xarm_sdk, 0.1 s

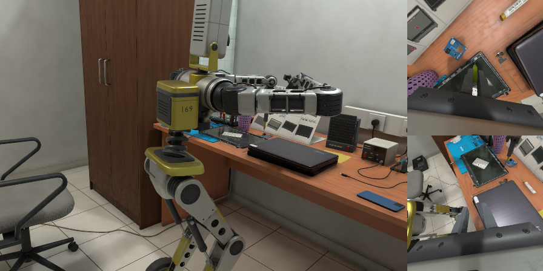R 379 -54 997, 0 71 -71, 100 0 0, 30. L 588 242 873, -1 2 -100, -62 -78 -1, 10. Base. Camera -632 -1185 1320, 48 83 -29, 87 -49 4
right.set_servo_cartesian([378.9, -54.5, 997.1, -179.8, -45.0, 90.0])
right.set_gripper_position(231)
left.set_servo_cartesian([588.5, 242.0, 872.5, -179.4, 1.4, -38.4])
left.set_gripper_position(79)
base.move(0.0, 0.0, 0.0)

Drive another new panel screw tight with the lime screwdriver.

left.set_servo_cartesian([588.6, 243.0, 861.5, -179.3, 1.3, -38.4])
left.set_gripper_position(2)
